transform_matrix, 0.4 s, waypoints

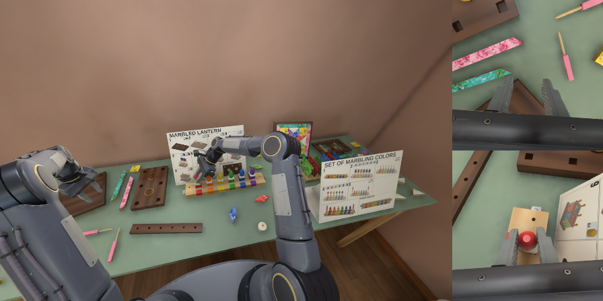R 552 31 103, -14 61 -78, 97 23 1, 24. L 512 461 159, 0 0 -100, -89 45 0, 40. Base. Camera 54 -17 733, 72 -16 -67, -21 -98 0
right matrix: -0.185 0.973 -0.140 0.552 0.760 0.232 0.606 0.031 0.622 0.005 -0.783 0.103; gripper: 0.024
left matrix: -0.450 -0.893 -0.002 0.512 -0.893 0.450 -0.004 0.461 0.004 0.000 -1.000 0.159; gripper: 0.040
base: 0.000 0.000 0.000

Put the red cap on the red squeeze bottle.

right matrix: -0.183 0.973 -0.142 0.552 0.768 0.232 0.597 0.030 0.614 0.000 -0.789 0.107; gripper: 0.019
left matrix: -0.450 -0.893 -0.002 0.513 -0.893 0.450 -0.004 0.461 0.005 0.000 -1.000 0.159
